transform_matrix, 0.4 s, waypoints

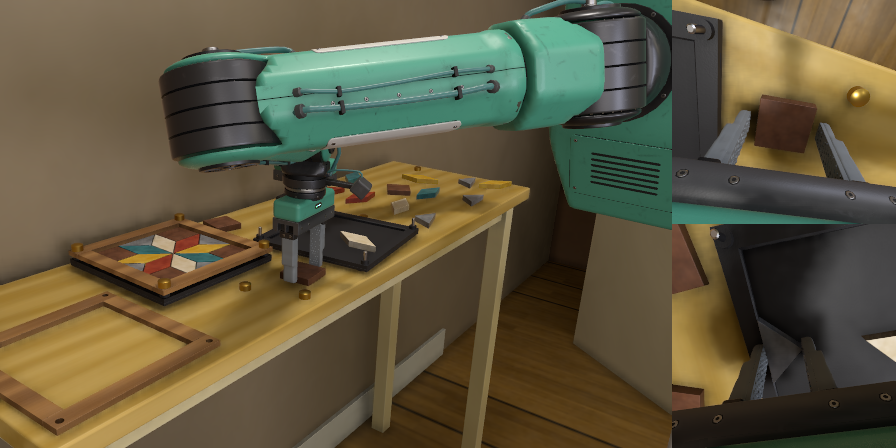R 609 118 889, 0 -1 -100, -98 -20 0, 36. L 469 271 879, 0 0 -100, -19 98 0, 68. Base. Camera -171 976 1280, 60 -73 -33, -76 -64 4
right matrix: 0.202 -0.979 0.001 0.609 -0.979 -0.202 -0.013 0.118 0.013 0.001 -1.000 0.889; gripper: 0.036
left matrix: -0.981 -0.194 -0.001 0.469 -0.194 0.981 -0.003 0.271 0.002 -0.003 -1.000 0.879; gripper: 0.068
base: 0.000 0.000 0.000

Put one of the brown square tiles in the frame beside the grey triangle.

right matrix: 0.202 -0.979 0.000 0.609 -0.979 -0.202 -0.014 0.119 0.014 0.003 -1.000 0.889; gripper: 0.056
left matrix: -0.981 -0.194 0.003 0.469 -0.194 0.981 0.003 0.271 -0.003 0.002 -1.000 0.879; gripper: 0.023
